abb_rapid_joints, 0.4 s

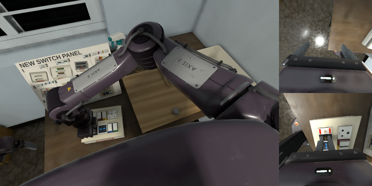R joints 85 -14 -113 82 -68 -2 107, 338 133 80, 0 0 -100, 98 -18 0, 13. L joints 94 92 -113 116 -73 -8 112, 332 422 126, 0 0 -100, 0 -100 0, 110. Torso joints 744. Base. Head -20 60. Camera 117 -19 698, 47 -17 -87, -34 -94 0
T_ROB_R: MoveAbsJ [85.1,-14.2,-112.7,82.4,-68.1,-2.0,107.4], vmax, fine, tool0;
T_ROB_R: g_MoveTo 13.3;
T_ROB_L: MoveAbsJ [94.1,92.0,-113.1,115.6,-72.8,-8.3,112.4], vmax, fine, tool0;
T_ROB_L: g_MoveTo 110.0;
Set_torso [744.4];
Set_base [0.0,0.0,0.0];
Set_head [-20.0,60.1];

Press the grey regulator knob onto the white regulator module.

T_ROB_R: MoveAbsJ [86.4,-11.4,-111.6,86.7,-68.5,-2.5,107.6], vmax, fine, tool0;
T_ROB_R: g_MoveTo 40.8;
T_ROB_L: MoveAbsJ [94.2,92.0,-113.1,115.7,-72.8,-8.3,112.5], vmax, fine, tool0;
